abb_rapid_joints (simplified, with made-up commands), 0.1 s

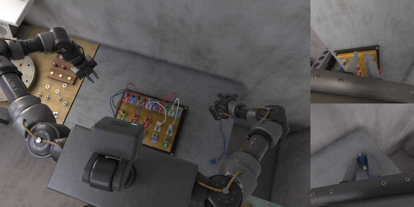R joints 68 28 -129 84 -22 -60 -23, 591 -318 17, 68 -28 -68, -38 -92 0, 26. L joints 99 61 -124 109 -58 13 21, 414 380 197, -13 -28 -95, 91 -42 0, 21. Torso joints 894. Base. Camera 83 -101 1238, 27 13 -95, 31 -95 -4
T_ROB_R: MoveAbsJ [68.0,28.5,-128.8,84.0,-21.7,-60.0,-23.3], v10, fine, tool0;
T_ROB_R: g_MoveTo 26.0;
T_ROB_L: MoveAbsJ [99.0,61.4,-123.5,108.9,-57.9,12.8,20.7], v10, fine, tool0;
T_ROB_L: g_MoveTo 21.1;
Set_torso [894.1];
Set_base [0.0,0.0,0.0];

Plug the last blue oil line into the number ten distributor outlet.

T_ROB_R: MoveAbsJ [67.2,28.5,-128.3,83.1,-20.3,-59.7,-24.9], v40, fine, tool0;
T_ROB_L: MoveAbsJ [98.8,61.3,-123.5,108.7,-57.8,12.9,20.7], v10, fine, tool0;
Set_torso [895.0];
